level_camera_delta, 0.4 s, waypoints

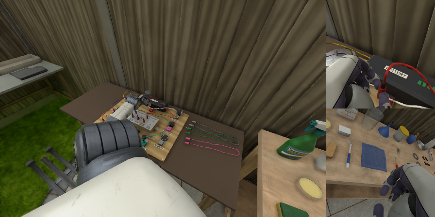R 538 356 -304, 0 100 0, 85 0 52, 6, tips 18 32 106, 18 62 108, 7 44 74, -10 40 66, -22 39 59. L -107 638 726, 52 81 27, 36 8 -93, 1, tips 22 -35 107, 18 -57 108, 7 -45 62, -10 -43 56, -22 -42 51. Base. Head 58 43. Camera 1558, 0 69 73, 100 0 0

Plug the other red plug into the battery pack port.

R500501500501500500501t500500500i500500500m500500500r500500500l500500500 L490544520497490484499t501471477i507526479m500500500r501501501l500500500 B500500500 E499500
